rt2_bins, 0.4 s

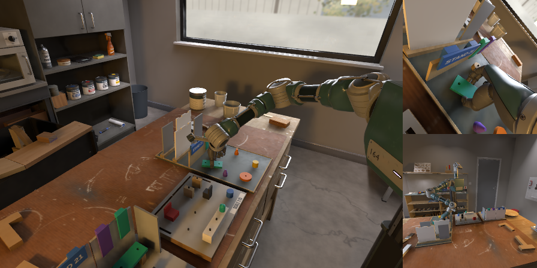R 466 -417 26, 1 0 -100, -12 -99 0, 39, tips 15 22 124, 24 76 125, 6 75 125, -10 41 64, -21 39 58. Base. Camera 536 458 656, -2 -87 -49, -100 0 2

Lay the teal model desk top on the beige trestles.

0 128 128 128 128 128 128 194 129 131 127 128 125 128 128 126 127 128 128 125 129 128 125 128 128 128
